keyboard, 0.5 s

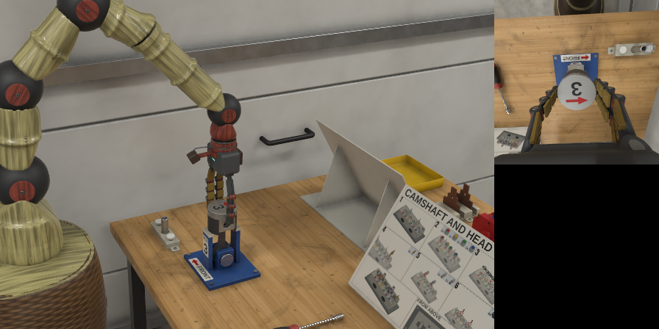R -43 914 1603, -1 100 1, -45 -1 89, 76. Base. Camera 1092, 1 44 90, 100 -2 0

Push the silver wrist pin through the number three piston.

> d1 r12 q1 z12
